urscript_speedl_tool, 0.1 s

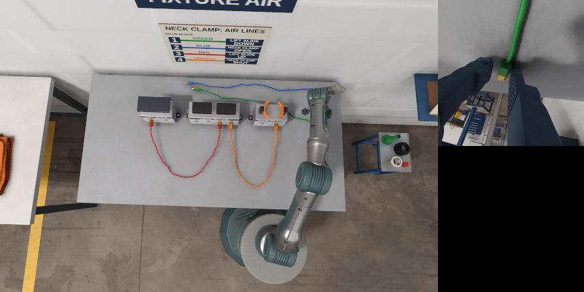R 531 1291 331, 43 87 -26, 44 4 90, 28. Base. Camera 1310, 0 99 17, 100 0 0

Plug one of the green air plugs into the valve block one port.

speedl(in_tool([0.000, -0.001, 0.000, -0.04, -0.02, 0.03]), a=5)
rq_move(255)
set_base([0.000, 0.000, 0.00])
